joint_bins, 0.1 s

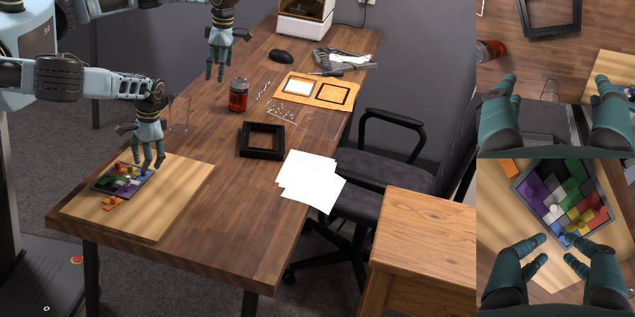R joints 105 24 -116 102 100 -68 -60, 440 -61 818, 0 0 -100, -68 73 0, 26, tips 18 -21 131, 19 21 131, -19 20 131, -19 -21 131. L joints 105 39 -92 71 99 -101 123, 561 248 990, 0 0 -100, 0 -100 0, 112, tips 19 66 131, 19 -66 131, -19 -66 131, -19 66 131. Torso joints 605. Base. Camera 839 -1372 1659, -10 85 -51, 98 17 9

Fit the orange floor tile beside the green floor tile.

133 149 123 142 123 127 143 60 128 128 128 128 128 128 128 128 128 128 128 128 128 128 128 128 128 128 128 255 128 128 128 128 128 128 128 128 128 128 128 128 128 128 128 128
